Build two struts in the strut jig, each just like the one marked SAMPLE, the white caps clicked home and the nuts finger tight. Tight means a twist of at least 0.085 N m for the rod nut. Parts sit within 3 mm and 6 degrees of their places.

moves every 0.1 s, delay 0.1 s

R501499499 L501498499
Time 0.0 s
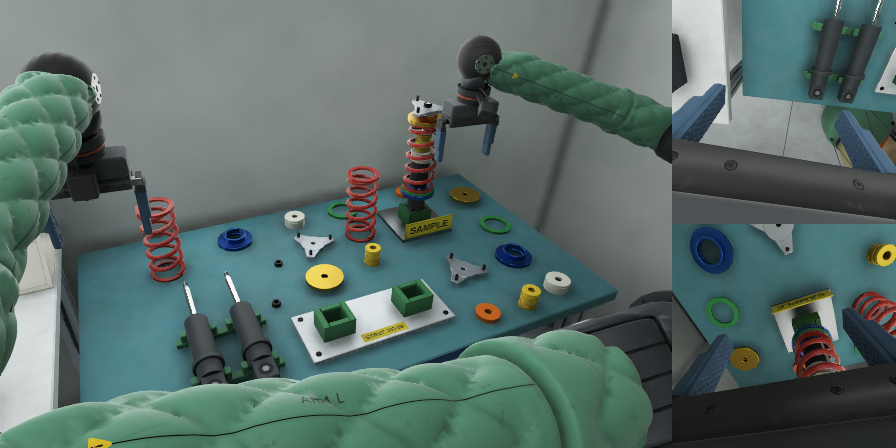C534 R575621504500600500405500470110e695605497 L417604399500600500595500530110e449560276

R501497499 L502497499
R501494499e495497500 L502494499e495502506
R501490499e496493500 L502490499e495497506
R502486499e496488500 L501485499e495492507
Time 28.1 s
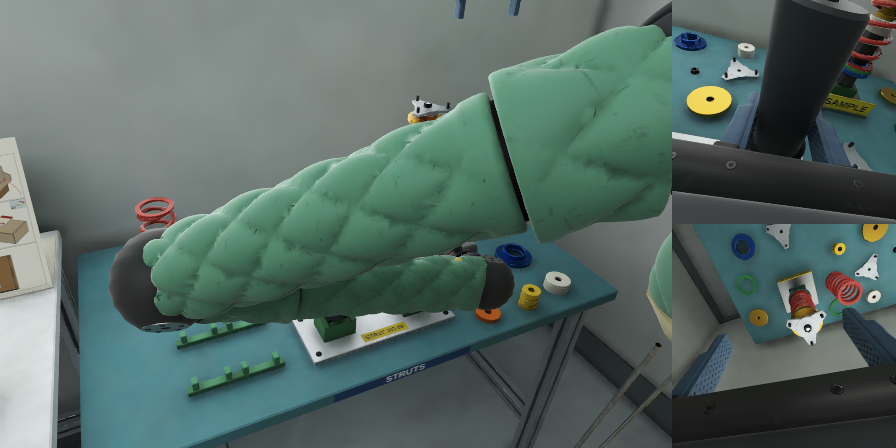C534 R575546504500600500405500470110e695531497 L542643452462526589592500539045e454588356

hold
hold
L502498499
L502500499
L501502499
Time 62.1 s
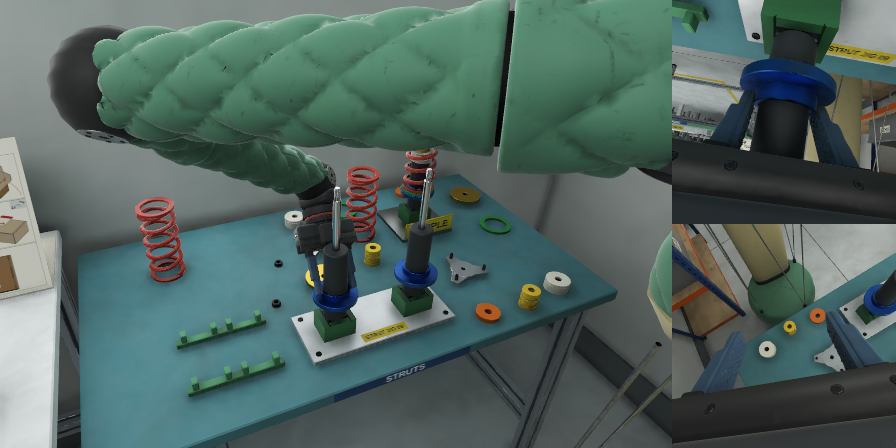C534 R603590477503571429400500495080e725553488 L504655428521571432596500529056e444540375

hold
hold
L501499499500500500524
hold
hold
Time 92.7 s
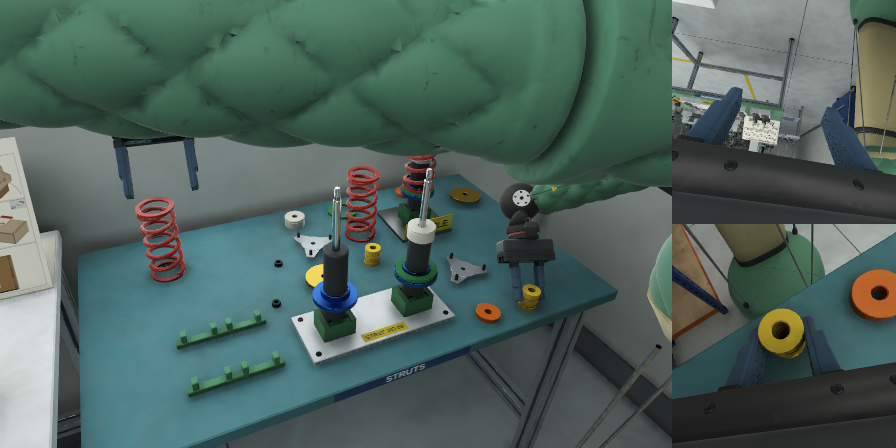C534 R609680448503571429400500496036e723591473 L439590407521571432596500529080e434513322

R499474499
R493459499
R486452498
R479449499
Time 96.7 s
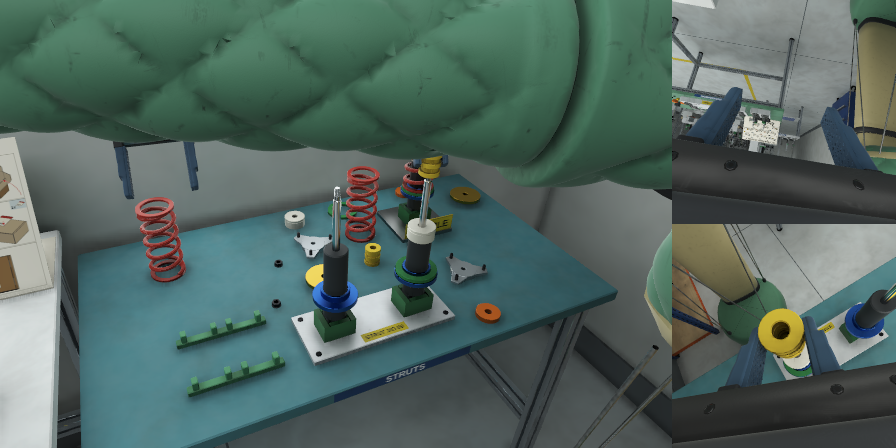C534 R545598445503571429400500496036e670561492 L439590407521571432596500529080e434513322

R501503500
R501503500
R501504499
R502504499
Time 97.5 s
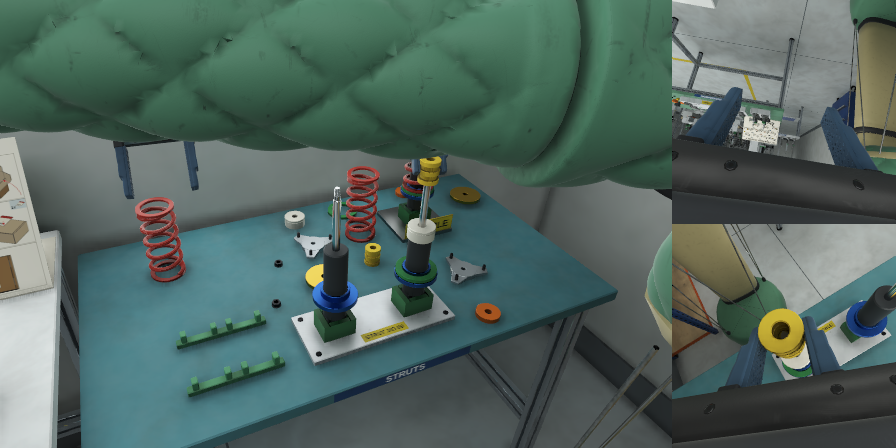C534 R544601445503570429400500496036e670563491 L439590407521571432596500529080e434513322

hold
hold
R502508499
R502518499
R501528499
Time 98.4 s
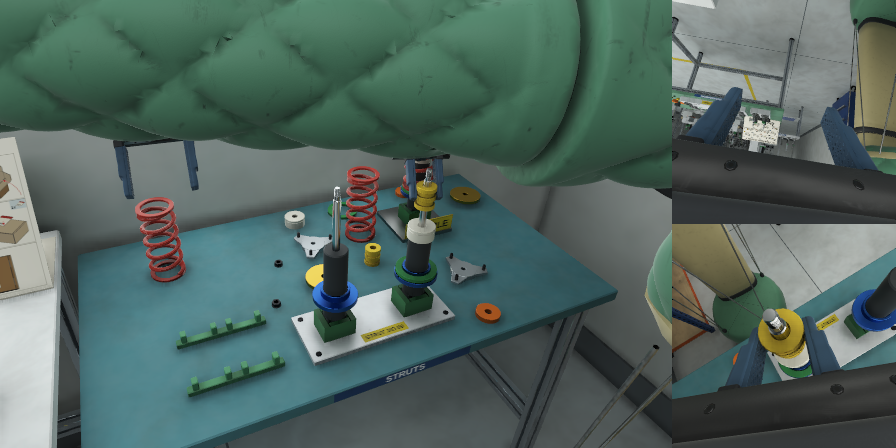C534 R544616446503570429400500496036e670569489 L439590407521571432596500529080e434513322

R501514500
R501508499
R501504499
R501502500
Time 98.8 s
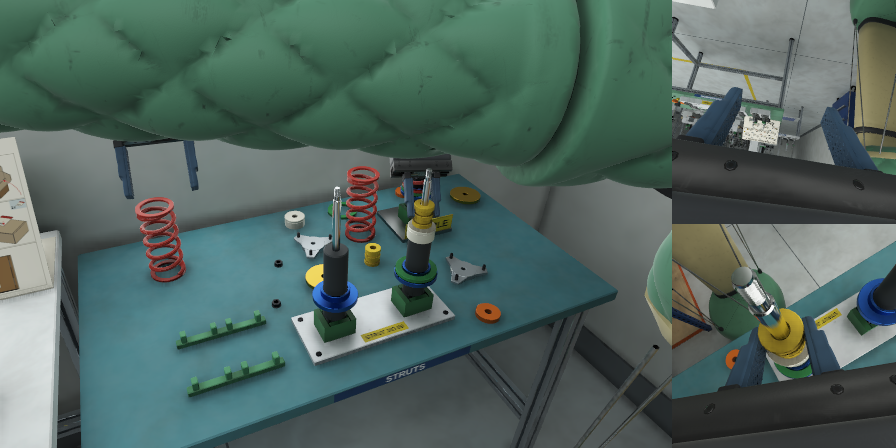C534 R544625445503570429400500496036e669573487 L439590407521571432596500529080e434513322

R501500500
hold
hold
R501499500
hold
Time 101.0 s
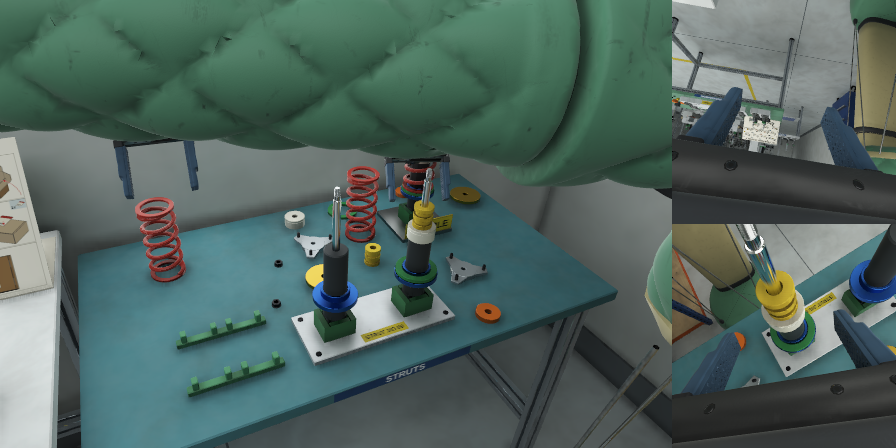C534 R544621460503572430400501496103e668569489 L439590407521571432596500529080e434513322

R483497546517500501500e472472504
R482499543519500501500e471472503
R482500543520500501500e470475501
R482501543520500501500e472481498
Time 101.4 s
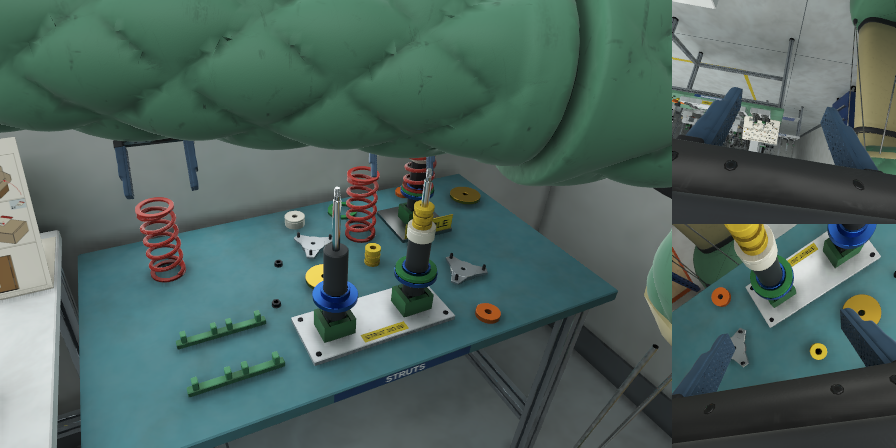C534 R537620480502585447400500496106e661558491 L439590407521571432596500529080e434513322

R482501545520500502500e470480498
R481500545521500502500e471483496
R481499544521500501500e468483495
R482500542520500501500
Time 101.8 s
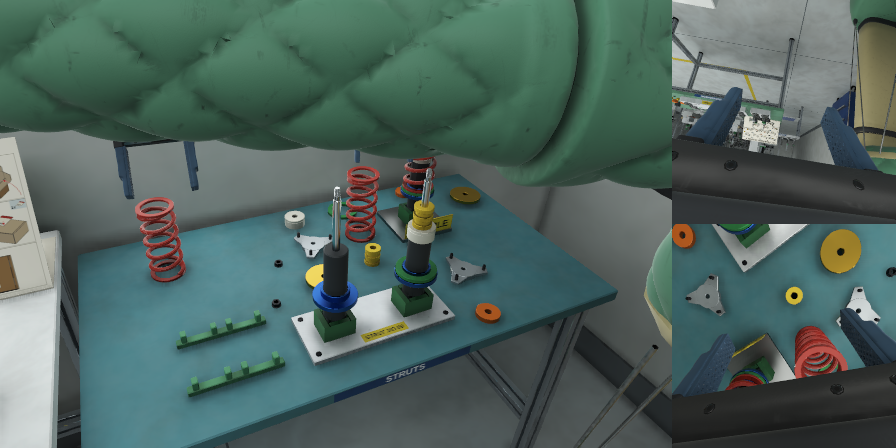C534 R529621499501596472400500496106e653549491 L439590407521571432596500529080e434513322

R484506538518500501500
R486512532515500501500
R492519520510500501500
R497520508
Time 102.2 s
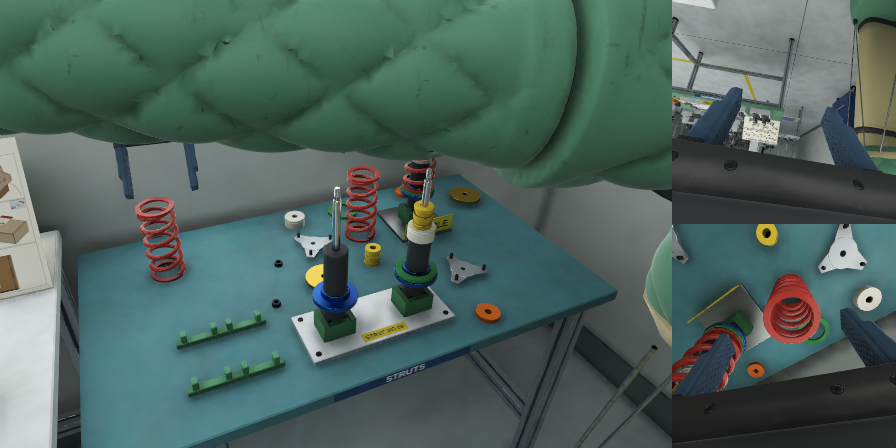C534 R521625516501600498400501496106e643545489 L439590407521571432596500529080e434513322

R501514501
R501504499
hold
hold
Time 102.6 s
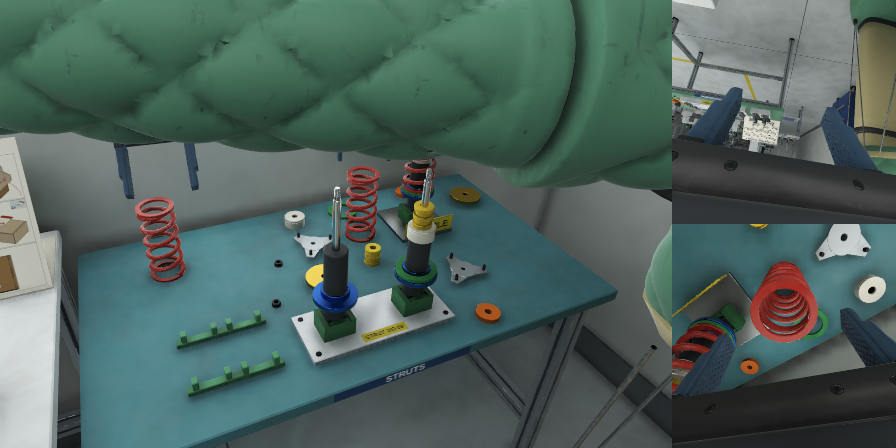C534 R521630518500600500400500496106e643546489 L439590407521571432596500529080e434513322

hold
R502508499
R502518499500501500500
R502525499500502500500
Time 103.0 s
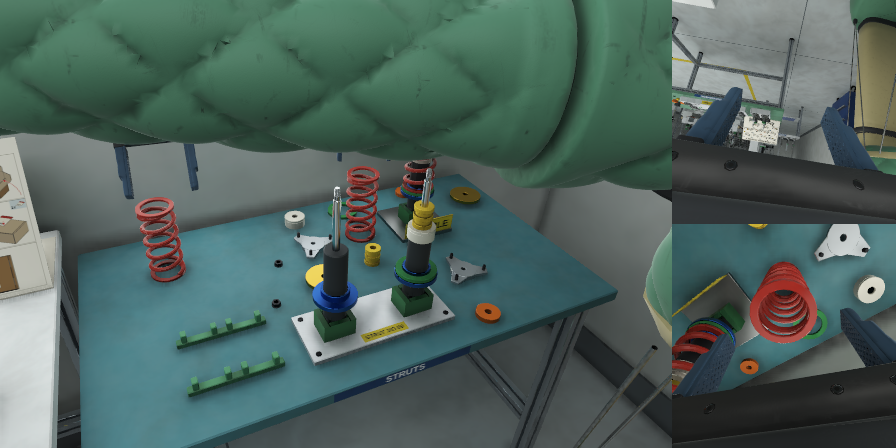C534 R521631517500600500400500496106e642547489 L439590407521571432596500529080e434513322

R501524499
R502519499
R501510499
R501502499
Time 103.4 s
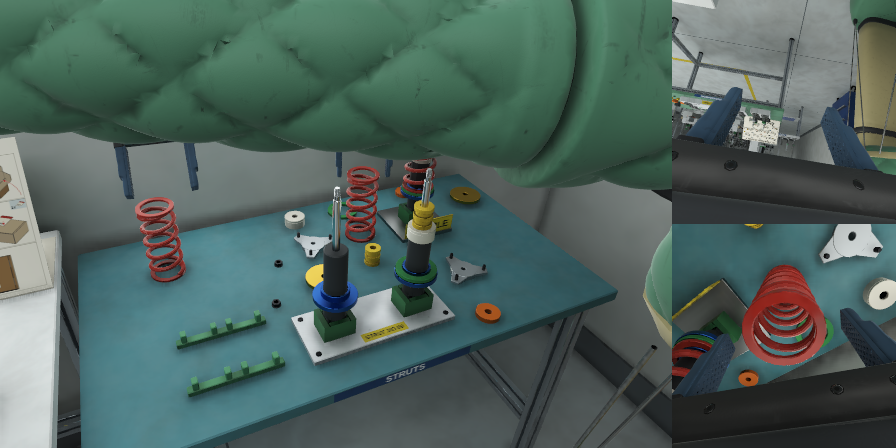C534 R521642518500600499400500498106e641553487 L439590407521571432596500529080e434514322

hold
hold
R502499499500500500460
R501499499500500500460
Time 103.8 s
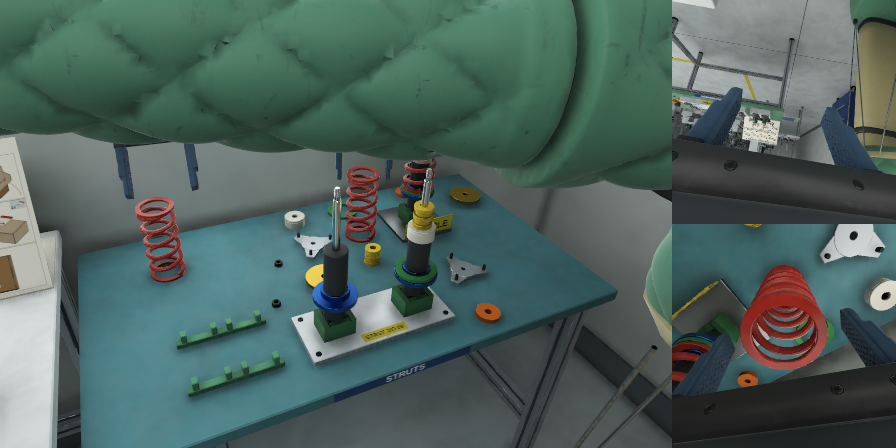C534 R521643517500600500400500498106e641553487 L439590407521571432596500529080e434513322

R501498499500500500460
R501498499
R502498499501500501460
R502498499501500501490
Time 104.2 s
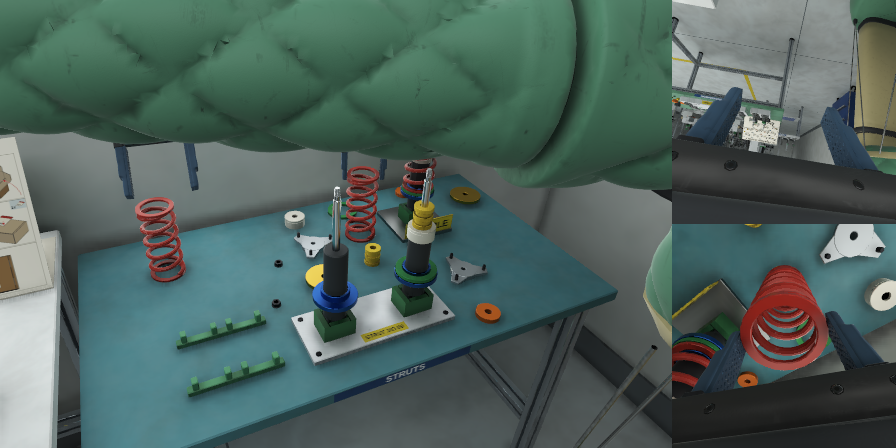C534 R521643517500600500400500498080e641553487 L439590407521571432596500529080e434513322

R501498499500500500490
R501498499500500500490
hold
hold
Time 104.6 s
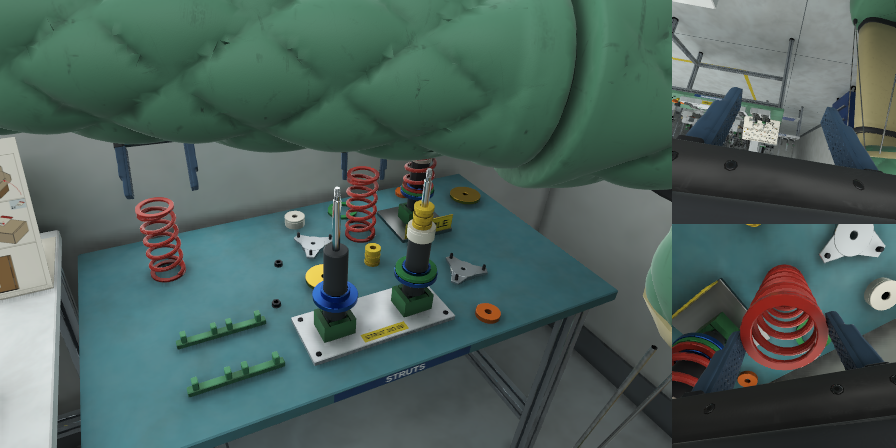C534 R521643517500600500400500498080e641553487 L439590407521571432596500529080e434513322

hold
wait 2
R502486499
R503473497
R507456492
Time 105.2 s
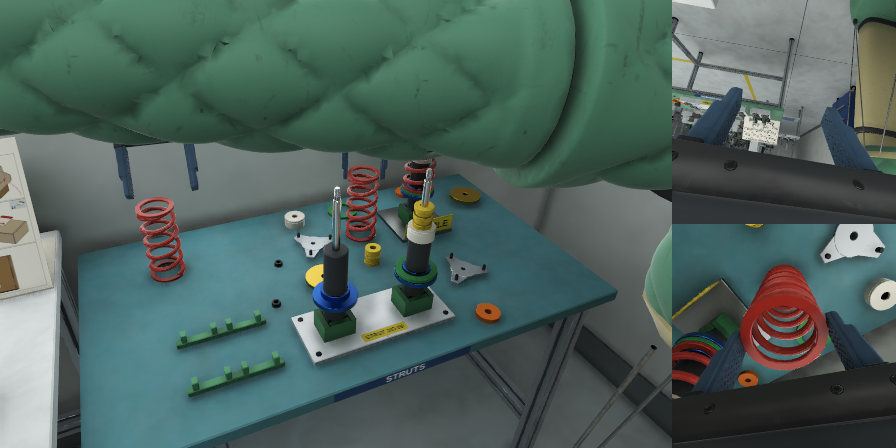C534 R521640517500600500400500498080e641553487 L439590407521570432596500529080e434514322

R512446485
R517443479
R519446475
R520449473
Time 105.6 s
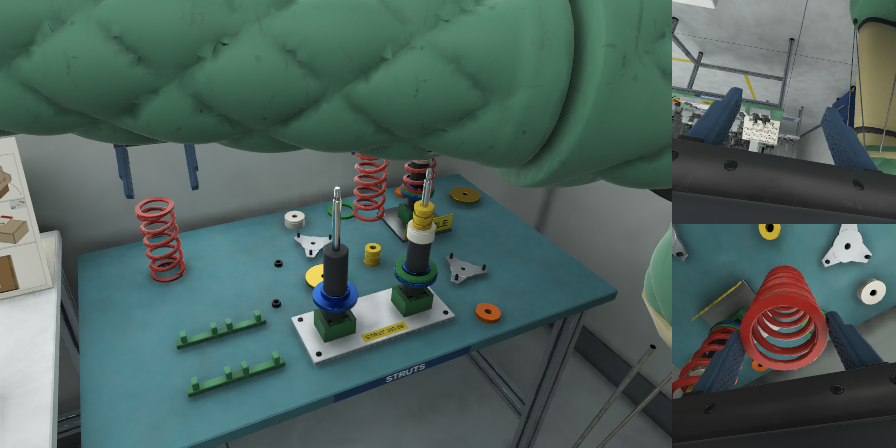C534 R527618509500600501400500498080e652539493 L439590407521571432596500529080e434514321

R520449473
R520449473499499500500
R520448472
R521448472
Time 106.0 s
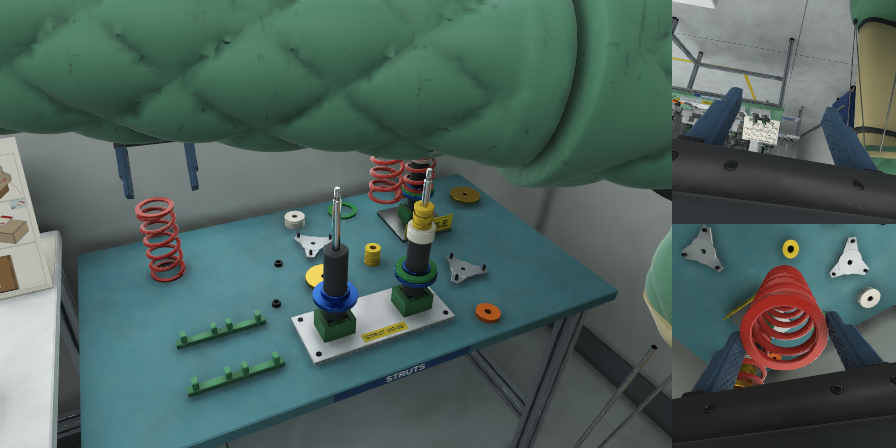C534 R534601499501600500400501497080e660531495 L439590407521570432596500529080e434514321

R521448473
R520449473
R520450472
R519450471
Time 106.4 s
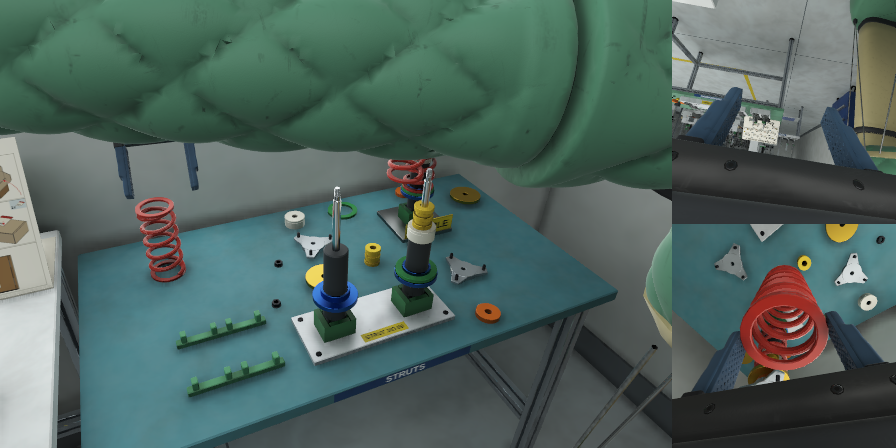C534 R542581488501600500400501497080e668521497 L439590407521571432596500529080e434514321

R518451469
R515452467500499501500
R512453462
R507456457
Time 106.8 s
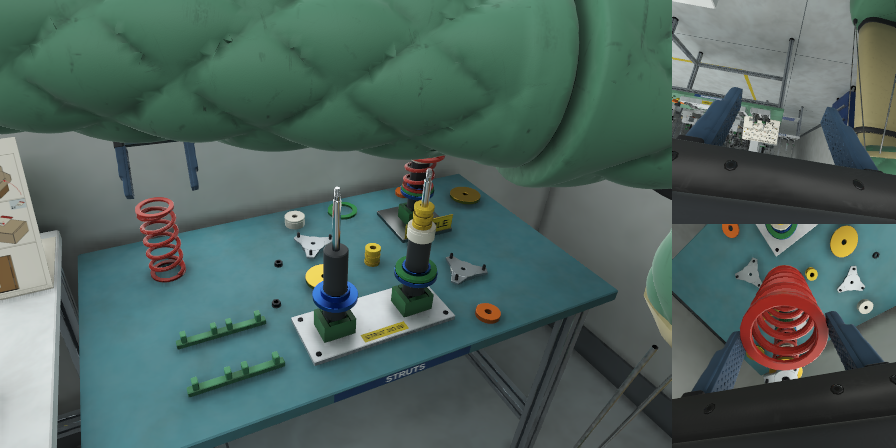C534 R549563475500600500400500496080e674511497 L439590407521570432596500529080e434514322

R503462453e484481496
R495473453e476485495
R490483454e471491495
R489496462499499500500e472500496
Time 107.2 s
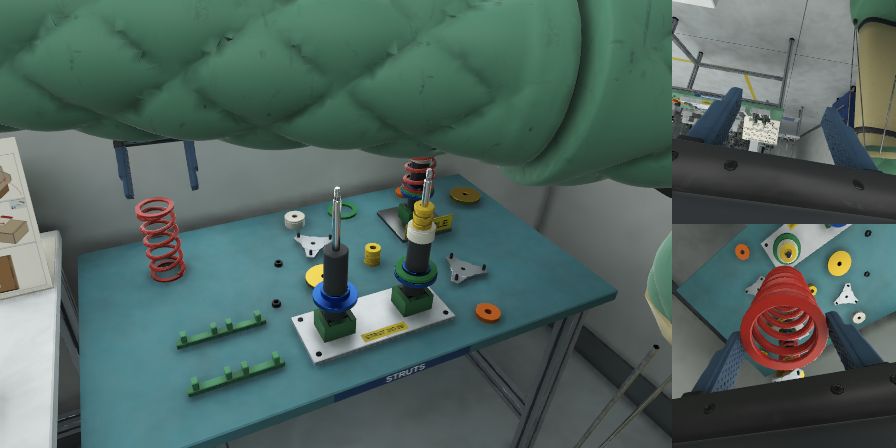C534 R548551456500600500400500496080e670502495 L439590407521571432596500529080e434513322

R491507473e476506497
R496523486
R499535494
R502545498
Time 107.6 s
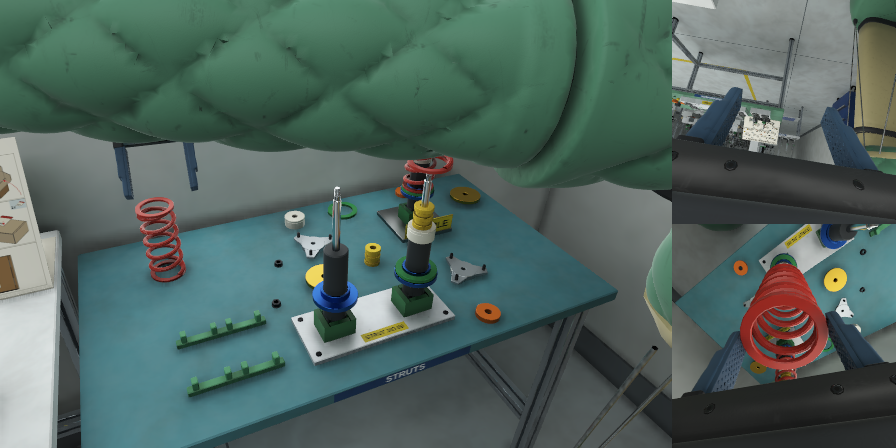C534 R544558447500600499400500495080e662504494 L439590407521571432596500529080e434513322

R502548499
R502549499
R501543499
R502528498
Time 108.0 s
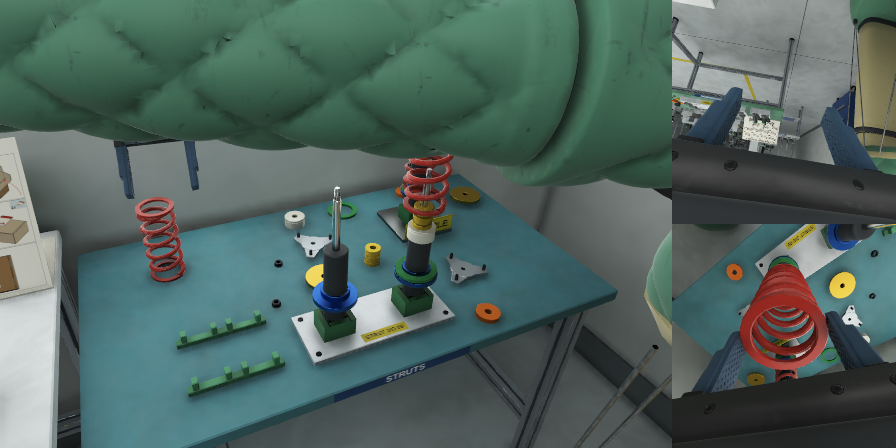C534 R544579447500600499400500496080e662516495 L439590407521571432596500529080e434513322

R502514498
R502504499
hold
hold
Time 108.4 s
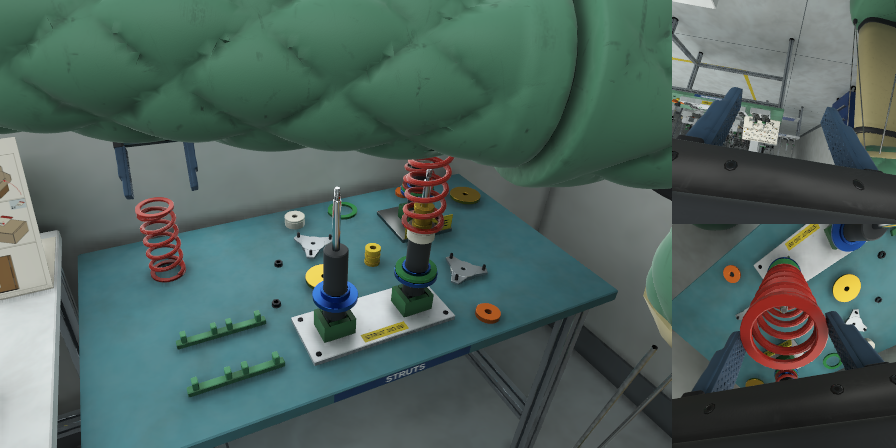C534 R544586447500600499400500496080e661521495 L439590407521571432596500529080e434513322

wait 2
R502497500
R502499501
R502501501
R502501500
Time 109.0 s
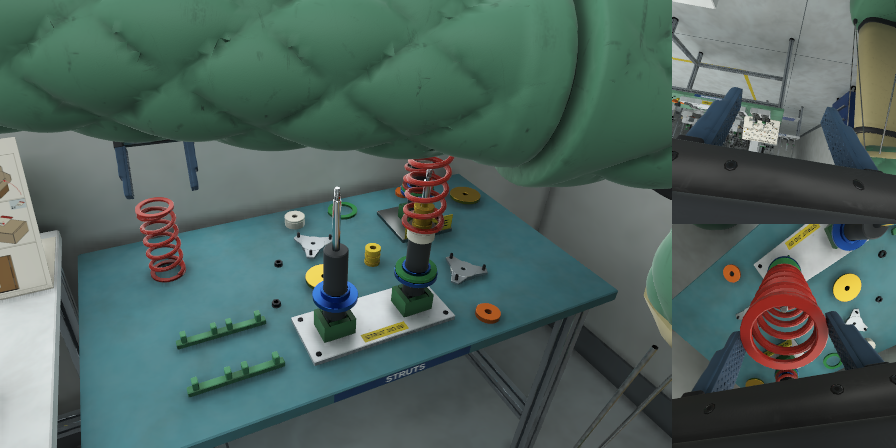C534 R545587447500600499400500496080e661522496 L439590407521571432596500529080e434513322

R502501499
R502500499
R501501499
R501501499
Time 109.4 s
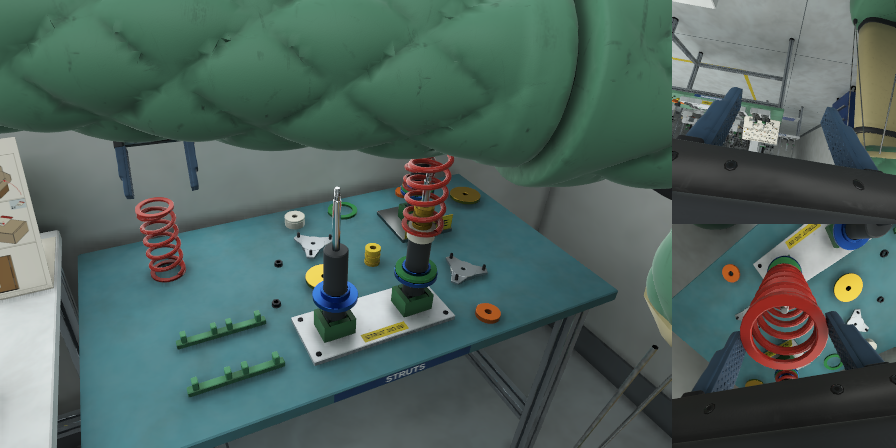C534 R545589448500600499400500496080e661523496 L439590407521571432596500529080e434513322

R501501498
R502500499
Re495500499
hold
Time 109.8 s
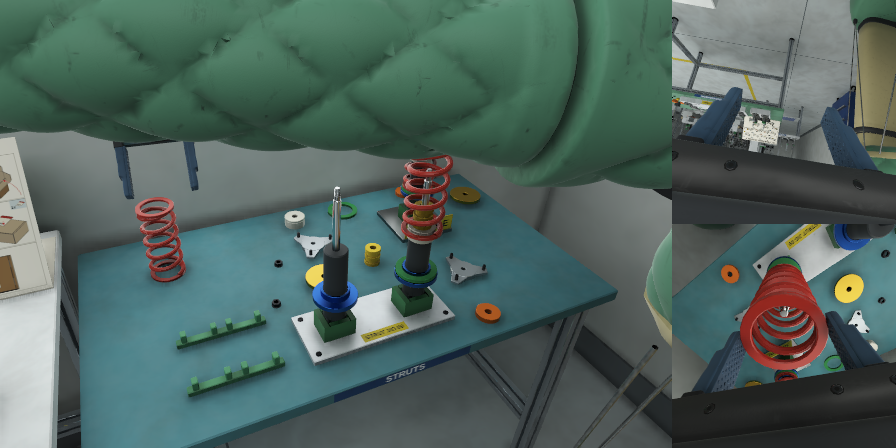C534 R545591447500600499400500496080e661524496 L439590407521571432596500529080e434513322

hold
hold
R501505499
R501516499
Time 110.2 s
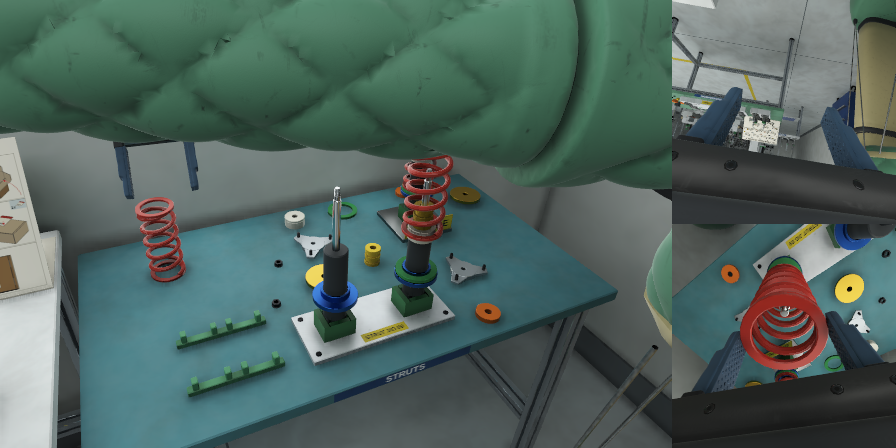C534 R545591448500600499400500496080e661523496 L439590407521571432596500529080e434513322

R502527499
R502532499
R502531499
R502526499
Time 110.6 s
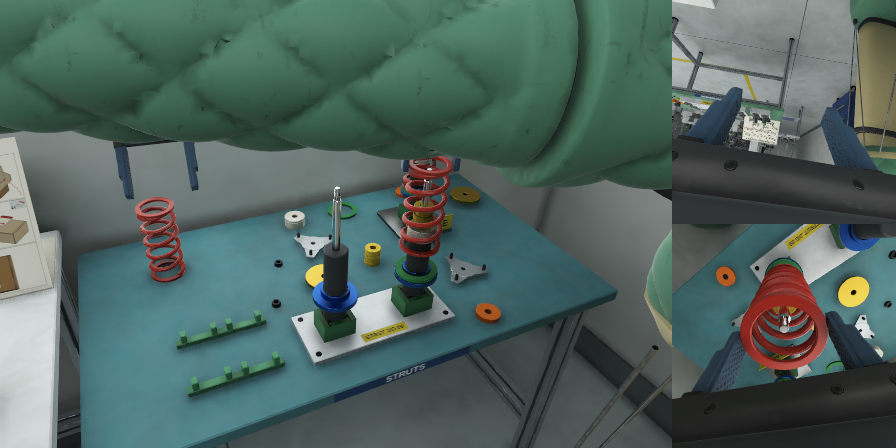C534 R545602447500600499400500496080e661530495 L439590407521571432596500529080e434513322

R501515499
R501508498
R501502499
R502502499
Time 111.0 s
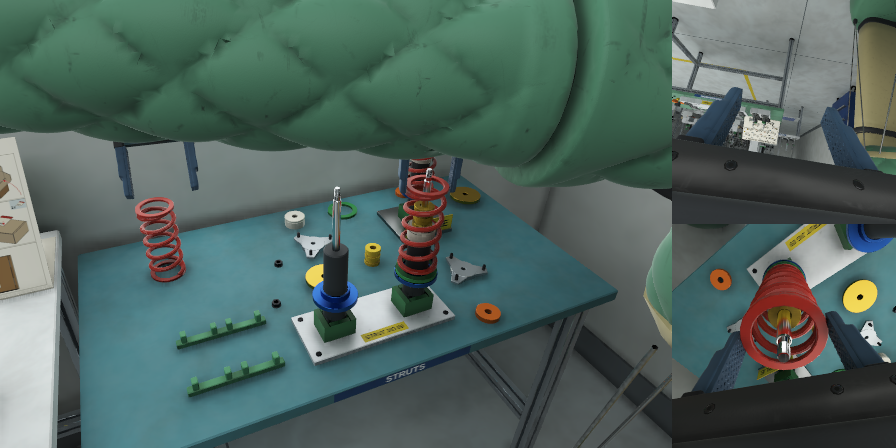C534 R545611447500600499400500496080e660535495 L439590407521571432596500529080e434513322

R502501499
R502501499
R501499500
hold
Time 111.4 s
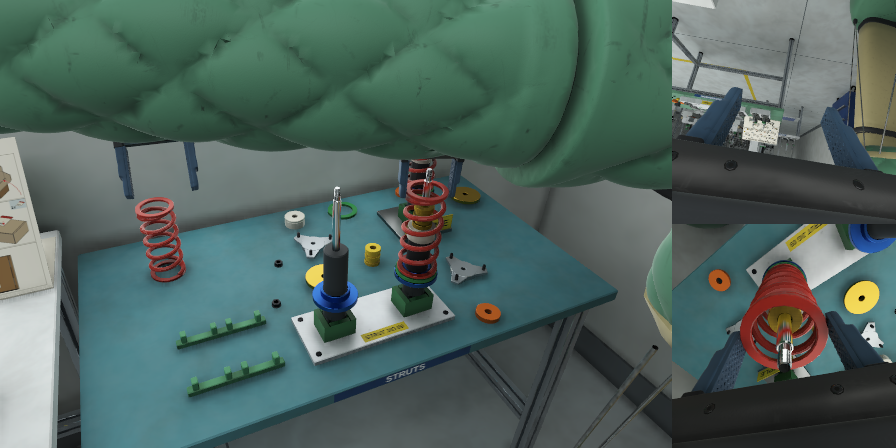C534 R545614447500600499400500496080e660537495 L439590407521571432596500529080e434513322

hold
hold
R501500499501500500526
hold
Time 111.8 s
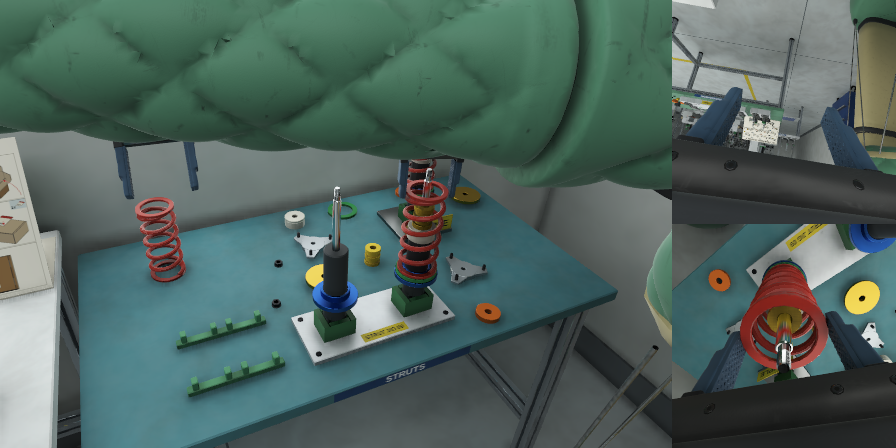C534 R545614447500600499400500496080e660537495 L439590407521571432596500529080e434513322

hold
hold
hold
hold
R502487499 L506502506500496500528
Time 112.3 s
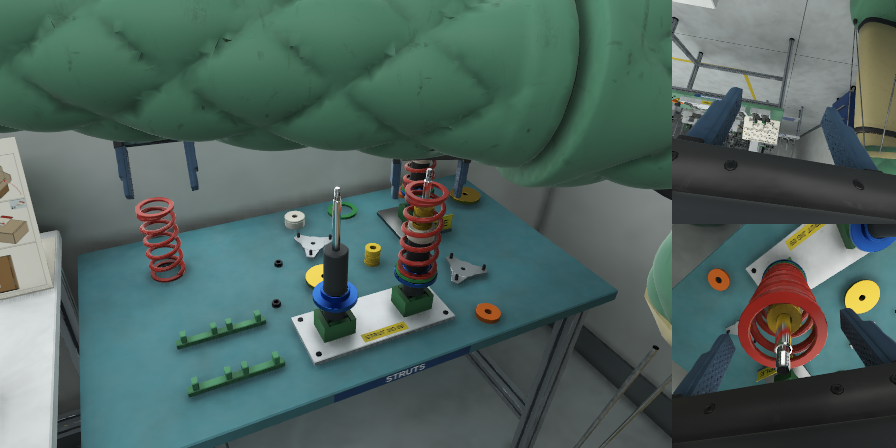C534 R545614447500600500400500496106e660537495 L439590407521571432596500529080e434513322

R502475499 L511506515500491500500
R501460500 L517512525500487500500
R503453501 L522516532500483500500
R513456506 L523518536500481500500e502498544
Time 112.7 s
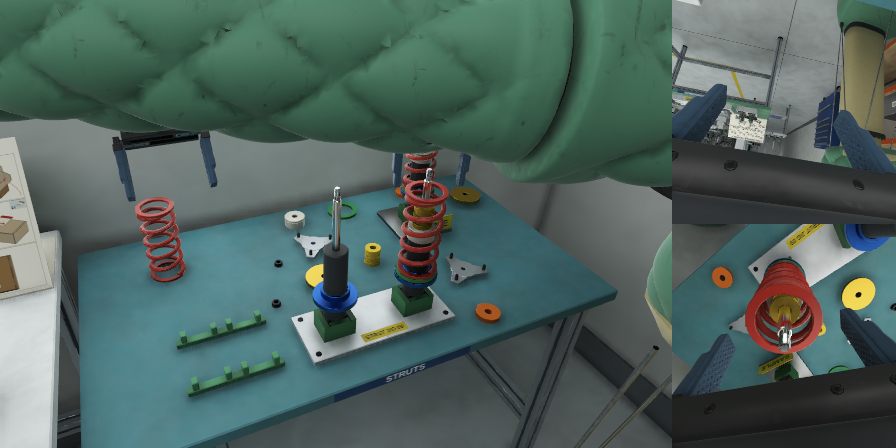C534 R545605447500600500400500496106e660532495 L443593413528570435592500540108e434513328

R525467513 L523518536500481500500e503499541
R537481521 L524518536501481501500e503504536
R544493525 L524517535501481501500e502516530
R547499527 L523518536501481500500e503516531
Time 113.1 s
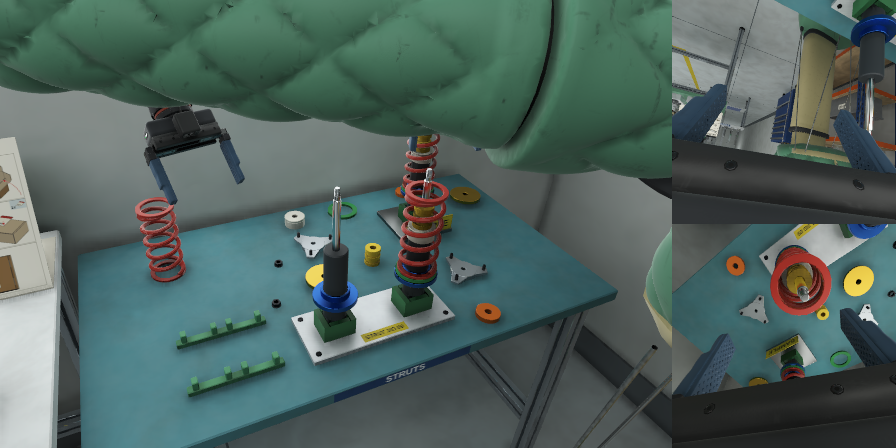C534 R553592453500600500400500495106e671524497 L452602428544570444578500563108e435513341

R546500526 L522519536501481500500
R546500527e549501500 L522519538501480500500
R547499527500500500500e550499497 L522518538500480500500e504521528
R547499527e549500495 L521518536500481500500
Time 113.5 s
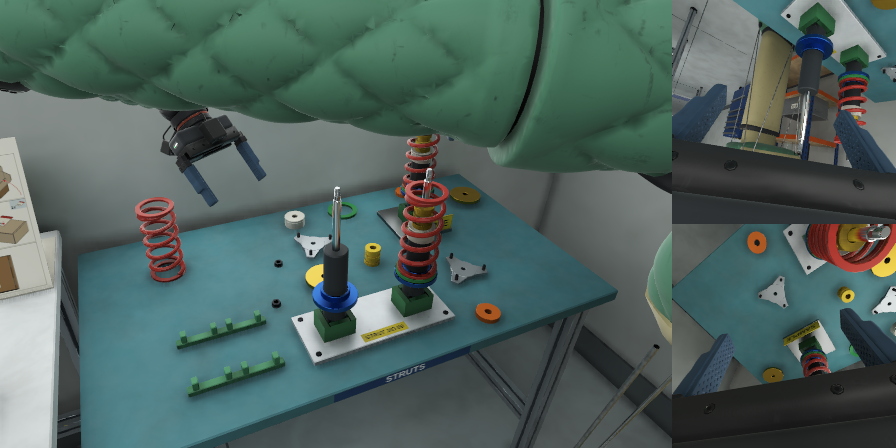C534 R573592464500600500400500495106e694523497 L461610444558570459558500582108e436517350

R547499527e548501493 L521519536501481500500
R545499527e546502492 L521517537501481501500
R544499525e543503491 L521518538501480501500
R537499521e534502491 L521518538501480500500
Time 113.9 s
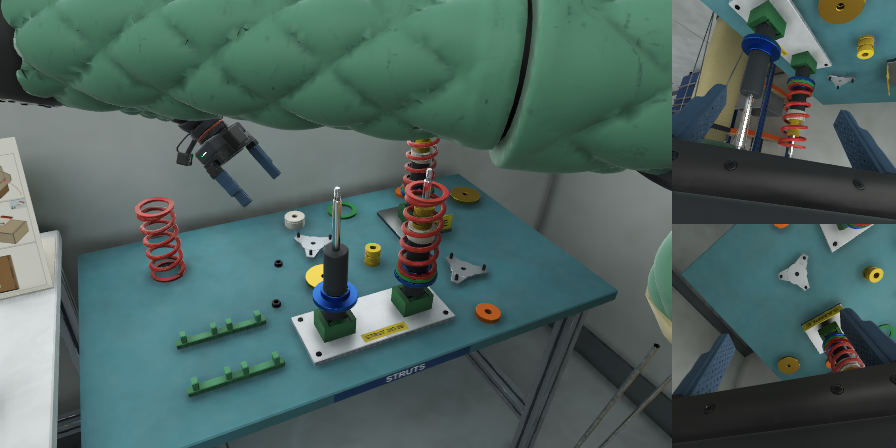C534 R591592476500600500400500495106e716522494 L469618460567570475534501594108e437523357

R526500514e521502494 L520518537501481500500
R513499507e508501498 L520519538501481500500e507526521
L519519539501480500500e507528519
L519521537500480500500e508524521
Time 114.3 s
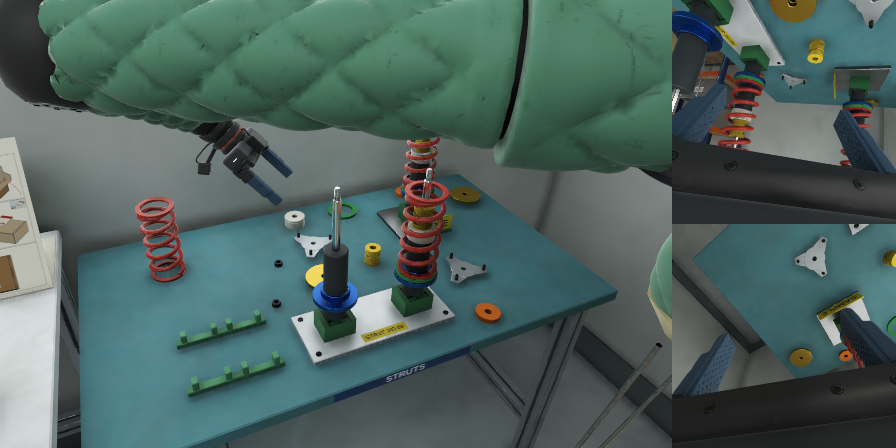C534 R603592482500600500400500495106e728522490 L478626476571571495507500600108e439529365

L519517538501481501500e510514527
L520516538501480501500
L520517538501480501500e511520525
L519519537500481500500e511527521
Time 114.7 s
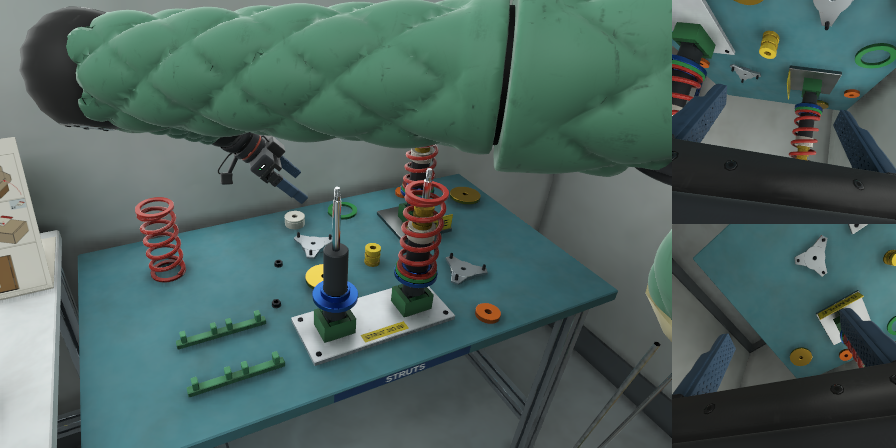C534 R603592482500600500400500495106e728521490 L486635492569571514479500598108e442535371

L519518537501481500500
L518518537501480501500
L518517537501481501500e515518527
L518517537501481501500e517522529
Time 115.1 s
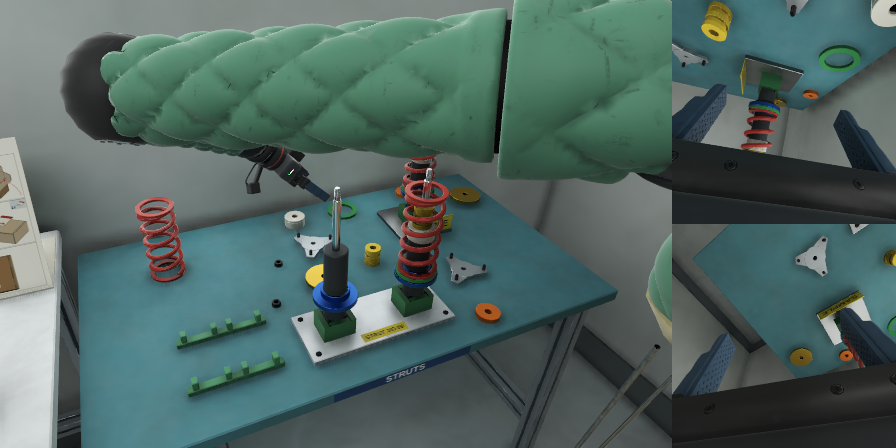C534 R603592482500600500400500496106e728522490 L494644508563571533453501588108e446542379

R502499499 L518518537500481500500
L517517537500481500500
L517518537501480501500
L517518537501480501500
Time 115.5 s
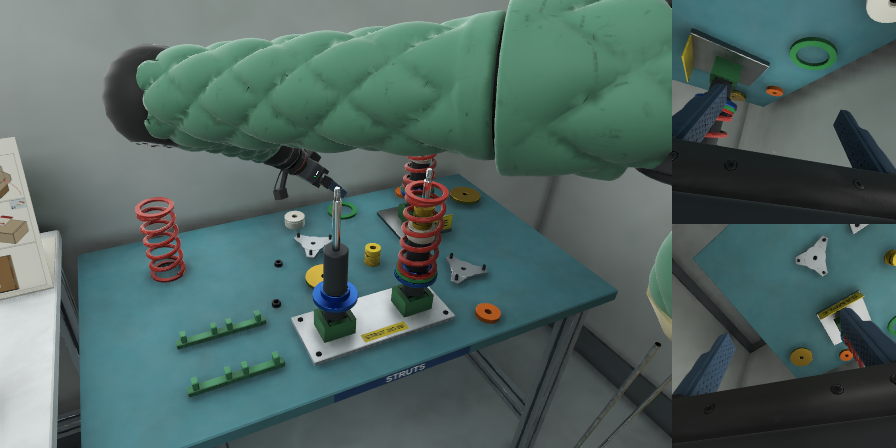C534 R603592482500600500400500496106e728522490 L501653526551571550429501570108e454547393

L517518536500481501500
L515521532500484501500
L513523526501487501500
L509525517501492501500
